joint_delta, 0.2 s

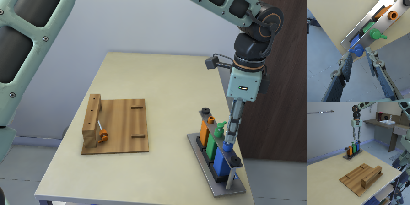R joints -20 44 -41 84 31 63 36, 588 -64 184, 0 0 -100, 89 45 0, 34. Torso joints 383. Base. Camera 84 -286 623, 58 58 -57, 72 -70 2

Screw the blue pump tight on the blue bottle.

R538477566503446481234500 B500500500
